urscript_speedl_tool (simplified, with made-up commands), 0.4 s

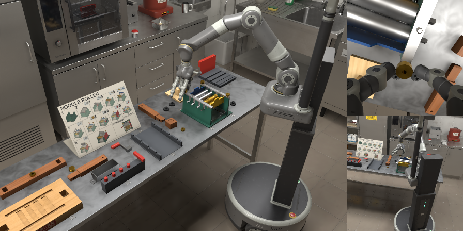R 82 1095 1773, 0 100 0, -50 0 -87, 30, tips 0 -28 176, 30 123 158, 0 25 178, -30 123 158. Base. Camera 2115, 0 59 81, 100 -1 0

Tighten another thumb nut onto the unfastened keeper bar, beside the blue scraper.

speedl(in_tool([0.001, -0.002, 0.001, 0.00, 0.00, -1.12]), a=5)
rq_move(205)
set_thumb([0.000, 0.000, 0.000])
set_index([0.000, 0.002, 0.001])
set_middle([0.000, 0.000, 0.000])
set_ring([0.000, 0.003, -0.001])
set_base([0.000, 0.000, 0.000])
